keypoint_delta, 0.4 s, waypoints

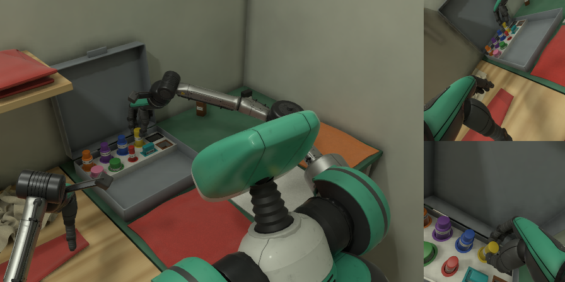R -227 713 1097, -16 98 -8, -66 -5 75, 17, tips 15 29 124, 24 61 126, 6 62 125, -10 43 56, -22 42 51. L -298 658 644, 0 100 -1, 28 -1 -96, 96, tips 15 12 123, 21 -106 124, 4 -106 125, -13 -107 122, -28 -104 102. Base. Camera 789, 0 56 83, 100 0 0

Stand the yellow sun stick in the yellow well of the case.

R500504500491499511509501489t502515496i498491497m500494498r501499500l501499501 L500500500502500500499500499
